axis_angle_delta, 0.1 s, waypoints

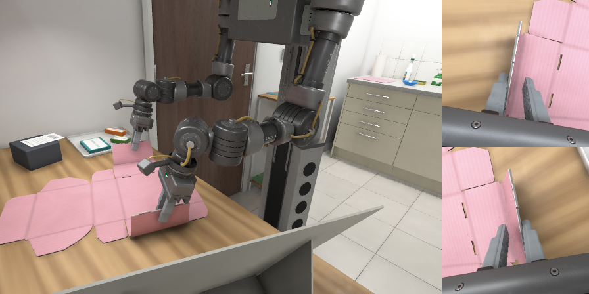R 495 -168 66, 30 11 -95, 3 -99 -11, 20. L 495 249 65, 31 -11 -95, -3 -99 11, 22. Base. Camera 611 764 468, -42 -82 -40, -90 43 6

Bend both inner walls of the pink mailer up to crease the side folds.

right position: 0.2 -2.5 0.8; rotation: 0.34 -0.60 -0.73 0.8; gripper: 5.3
left position: 0.3 2.4 0.8; rotation: -0.37 0.07 -0.93 1.6; gripper: 5.5
base: 0.0 0.0 0.0
